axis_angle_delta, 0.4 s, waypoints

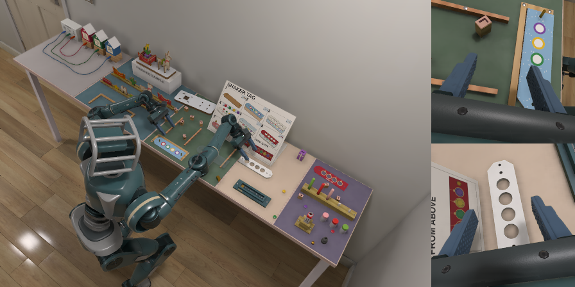R 672 -207 88, 20 -71 -68, -97 -26 -1, 70. L 443 195 58, 18 -70 -69, -97 -25 0, 66. Base. Camera -270 -874 1518, 45 44 -77, 76 -64 8

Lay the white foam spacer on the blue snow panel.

right position: 1.1 -3.6 -4.9; rotation: 0.54 0.83 -0.12 0.5
left rotation: 0.54 -0.83 0.11 0.1
base: 0.0 0.0 0.0
